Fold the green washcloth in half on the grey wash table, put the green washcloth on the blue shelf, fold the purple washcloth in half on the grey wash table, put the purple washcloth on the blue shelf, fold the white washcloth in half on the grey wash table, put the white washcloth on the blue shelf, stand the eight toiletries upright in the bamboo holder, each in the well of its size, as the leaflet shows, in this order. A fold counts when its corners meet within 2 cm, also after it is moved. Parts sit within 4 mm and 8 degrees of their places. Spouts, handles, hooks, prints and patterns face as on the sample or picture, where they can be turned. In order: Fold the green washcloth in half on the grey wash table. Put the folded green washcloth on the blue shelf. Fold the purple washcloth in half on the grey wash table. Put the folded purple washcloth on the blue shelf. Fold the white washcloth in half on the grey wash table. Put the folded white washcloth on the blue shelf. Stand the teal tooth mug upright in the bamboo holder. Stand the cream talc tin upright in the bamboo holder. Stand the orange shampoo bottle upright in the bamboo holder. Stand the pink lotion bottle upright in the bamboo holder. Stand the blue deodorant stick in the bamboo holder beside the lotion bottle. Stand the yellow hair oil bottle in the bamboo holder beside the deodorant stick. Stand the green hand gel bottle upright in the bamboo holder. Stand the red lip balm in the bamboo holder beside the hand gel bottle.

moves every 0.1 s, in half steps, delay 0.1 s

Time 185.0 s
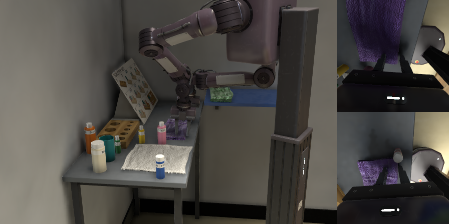C518 R518657705492600501599508485029e606594669 L511657658492600501599508485038e482543610

R505494504501500506500 L506494502500500503500e505498511
R503496502 L504496501500500503500
hold
hold
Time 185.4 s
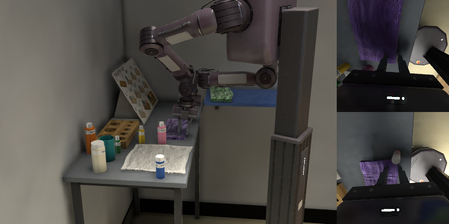C518 R519656706489599501598511485028e607594667 L512656659490599502598510485028e482542611

hold
hold
R501498498
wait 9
R506502499 L502502497
R508504499500500500497 L502504497500500500497
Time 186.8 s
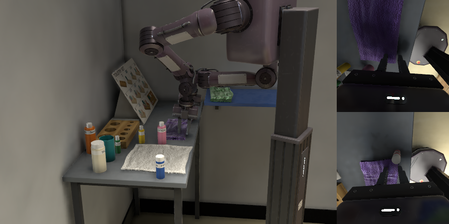C518 R519657706490599501598510485028e607594667 L512657659490599501598510485028e482543611

R508506499 L504506498
R508508499 L504508498
R506510499 L503510500
R503510500 L501510498
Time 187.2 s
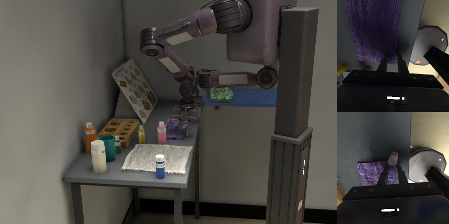C518 R521659706490599501598510485025e608594667 L512659658490599501598510485025e483544611

R501508498 L501508498
R501506498 L501508498
R501504498
R501502498 L501502498
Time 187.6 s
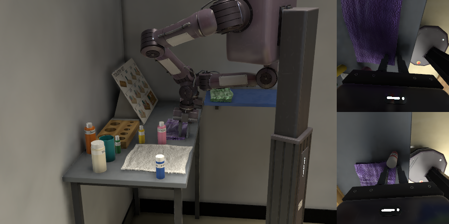C518 R521660706490599501598510485025e607594666 L512660658490599501598510485025e483545611

hold
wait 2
R500500500500500500496 L500500500500500500496
R497500500500500500492 L497500500500500500492
R496500499 L496500499
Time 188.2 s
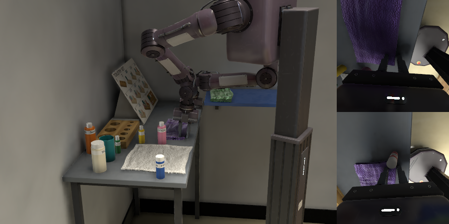C518 R521660706490599501598510485025e607594666 L512661658490599501598510485025e483545611

R496500499500500500490 L496500499500498500488
R497500500500500500493 L496500499
R497500500500500500492 L496500499500500500493
R494502501500500500494 L494500501500500500493
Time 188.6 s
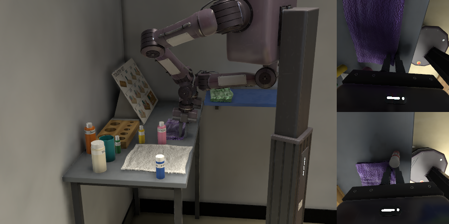C518 R519660706490599501598510485007e606594667 L511660658490599501598510485005e483545611

R493504503 L493502500
hold
hold
R500502503
R500502503502500501490
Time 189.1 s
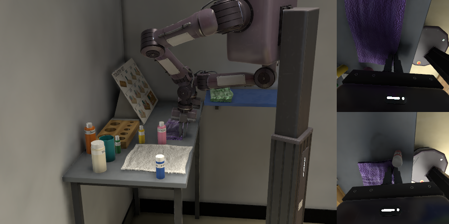C518 R519660706490599501598510485006e605594667 L510660659490600501598510485005e483545610

hold
L497500500
hold
hold
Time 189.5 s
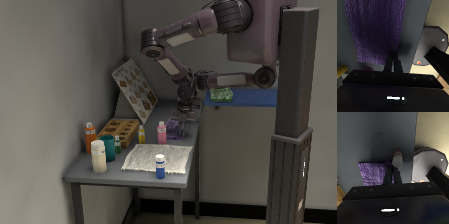C518 R518660706489599501598511485005e605594667 L510660659490600501598510485005e483545610

R500496503 L497494500
R499488504 L497486500
R496476505 L494476501500500503500
R495466504502500501500 L494468501
